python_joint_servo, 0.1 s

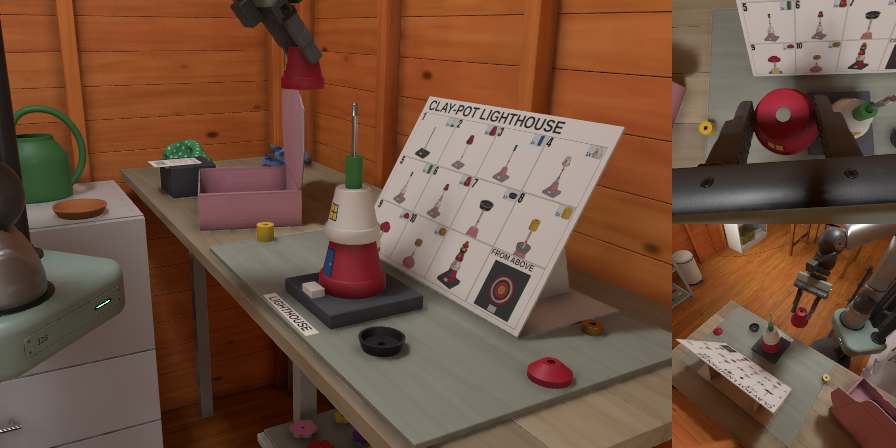R joints -44 -7 -28 101 22 54 -42, 477 190 357, 39 47 -79, 77 -64 -1, 48. Torso joints 448. Base. Camera 838 -708 392, -31 91 -29, 95 33 1
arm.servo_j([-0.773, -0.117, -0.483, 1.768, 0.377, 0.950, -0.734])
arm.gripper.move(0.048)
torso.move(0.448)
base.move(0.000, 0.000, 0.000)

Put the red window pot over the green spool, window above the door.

arm.servo_j([-0.715, 0.037, -0.618, 1.605, 0.597, 1.140, -1.071])
arm.gripper.move(0.038)
